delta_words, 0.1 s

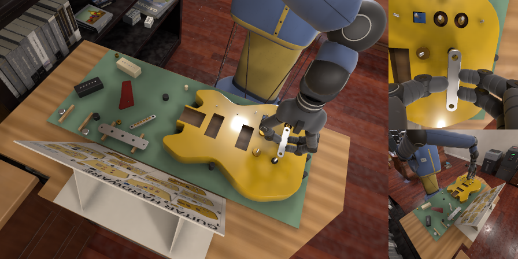R 295 622 350, 4 100 -3, 92 -5 -39, 13, tips 0 -19 158, 15 17 159, -15 17 160. Base. Camera 716, 6 85 52, 100 -8 0

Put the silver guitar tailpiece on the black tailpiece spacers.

R left 1 down 5 tipaway 0 close 13t500508496i500492496m500493497 B500500500
